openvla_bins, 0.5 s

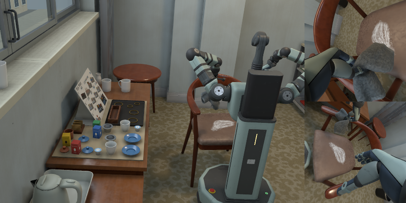R 788 -160 2214, 9 94 31, -75 -14 65, 81, tips 13 -10 103, 18 89 104, 3 90 105, -11 90 102. L 438 -70 2343, -28 94 17, -30 9 -95, 0, tips 15 -32 105, 18 -43 106, 3 -41 106, -10 -38 102. Base. Camera 1678, 4 -91 -42

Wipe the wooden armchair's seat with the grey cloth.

128 128 128 128 128 128 255 128 128 128 128 128 128 128 128 128 128 128 128 151 212 144 116 152 139 0 128 128 128 128 129 128 128 128 128 128 128 128 128 128 128
